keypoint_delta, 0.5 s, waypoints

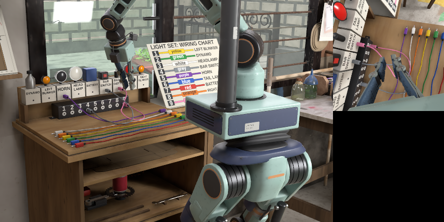R -144 384 1824, 17 91 38, 90 1 -43, 19. Camera 530, 0 26 97, 100 -1 0

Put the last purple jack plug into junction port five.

R575529552546501484525500457
